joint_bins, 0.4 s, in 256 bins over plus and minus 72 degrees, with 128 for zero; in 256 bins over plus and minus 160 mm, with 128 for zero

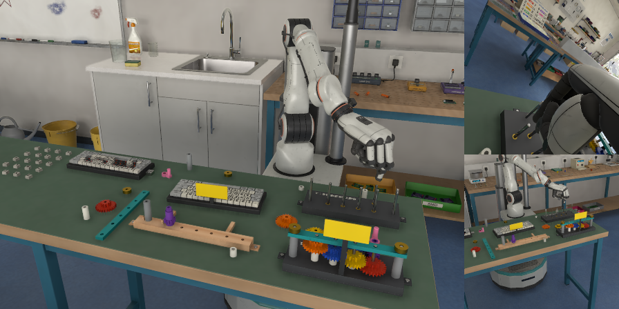R joints -23 -19 130 44 41 -86, 437 305 969, 16 22 -96, 46 84 27, 0, tips 30 62 114, 25 68 177, 9 62 106, -14 57 94, -31 55 85. Torso joints 361. Base. Camera 1560 249 1513, -86 -30 -41, -32 95 0

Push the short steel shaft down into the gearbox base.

128 129 131 134 125 122 0 128 128 128 128 128 129 128 128 128 128 128 128 128 128 128 128 128 128 128
